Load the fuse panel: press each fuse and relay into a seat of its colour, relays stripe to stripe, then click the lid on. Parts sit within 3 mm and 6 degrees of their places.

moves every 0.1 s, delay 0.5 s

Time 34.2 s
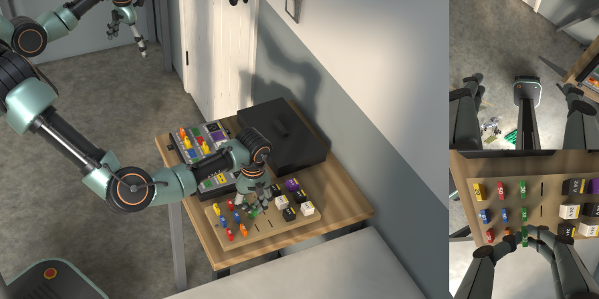C545 R517793494506600502592493538002t500491644i512510646m488509646e449731445 L426763627500600500575500434126t500575645i512426647m488426647e365725581

R465499542501500499500
R465499541
R467499540
R468499538501500499500
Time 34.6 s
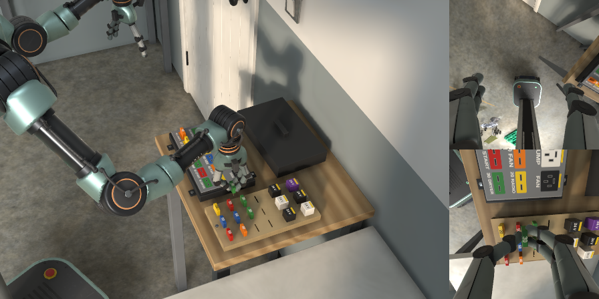C545 R505793510507600502592493538002t500491644i512510646m488509646e443741454 L426763628500600500575500434126t500575645i512426647m488426647e365725581

R474504530
R480508523
R490511512
R496511504
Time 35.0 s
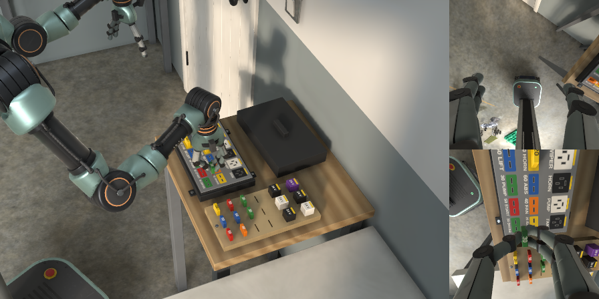C545 R490793528508600503592491538002t500491644i512510646m488509646e432751469 L426763627500600500575500434126t500575645i512426647m488426647e365725581

R499507499
hold
hold
hold
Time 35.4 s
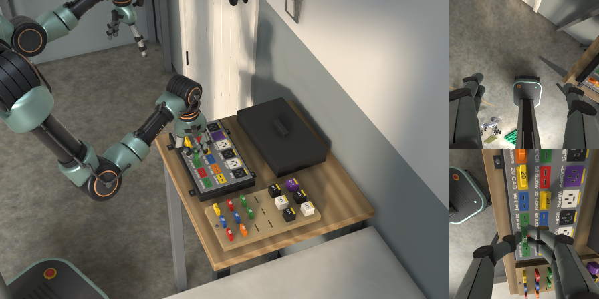C545 R480796540509600504592490538002t500491644i512510646m488509646e424755479 L426763628500600500575500434126t500575645i512426647m488426647e365725581

R499499500
R500501500
R502502501500499500500
R503502502500498500500
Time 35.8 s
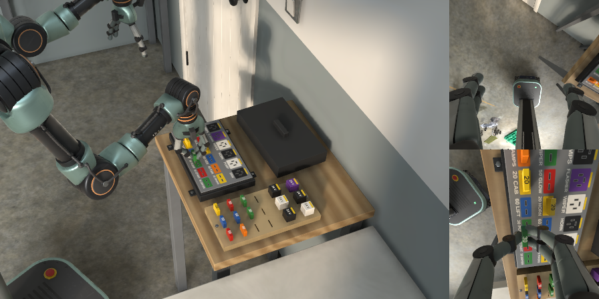C545 R480798540509600504592490538002t500491644i512510646m488509646e423755479 L426763627500600500575500434126t500575645i512426647m488426647e365725581

R504502502
R503503501499499500500
R500504500t500538471i500467479m500465478
R499504500
R498504499
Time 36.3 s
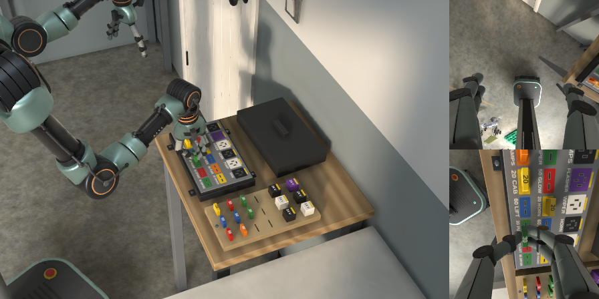C545 R481799541508600504592491539002t500491644i512510646m488509646e424755480 L426763627500600500575500434126t500575645i512426647m488426647e365725581

R498504499
R498505499
R498506499
R498507499500500501500
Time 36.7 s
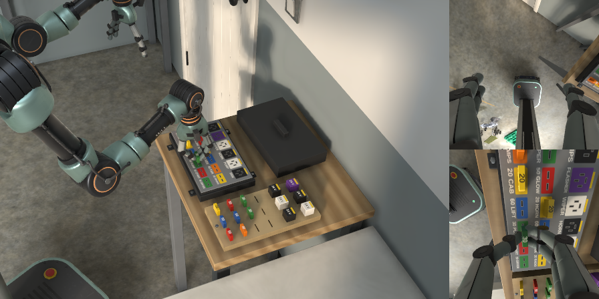C545 R483801541508600503591491540002t500491644i512510646m488509646e424755481 L426763628500600500575500434126t500575645i512426647m488426647e365725581

R498507499
R498508499
R498509499
R498511498
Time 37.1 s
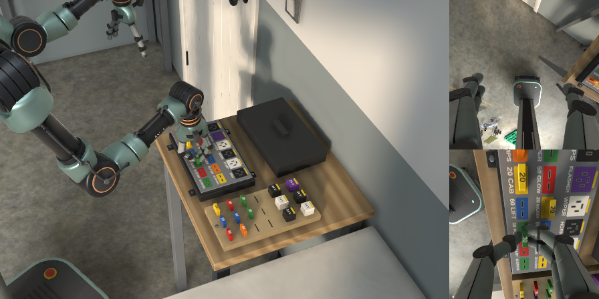C545 R483802541509600503591491540002t500491644i512510646m488509646e424755481 L426763627500600500575500434126t500575645i512426647m488426647e365725581

R498513498
R498511498t500538470i500468480m500466478
hold
hold
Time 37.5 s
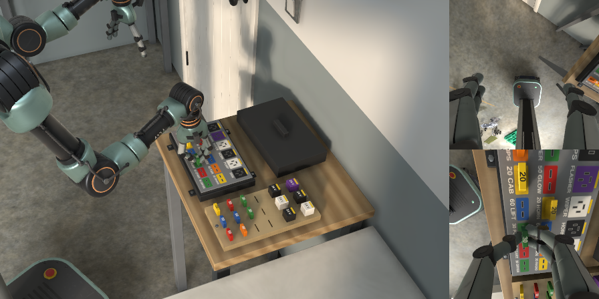C545 R483803541509600504591491540002t500491644i512510646m488509646e424755481 L426763627500600500575500434126t500575645i512426647m488426647e365725581

hold
R498506499t500527483i500478489m500476488
R499503499t500507497i500494498m500494498
R499501499t500499500i500501500m500501500
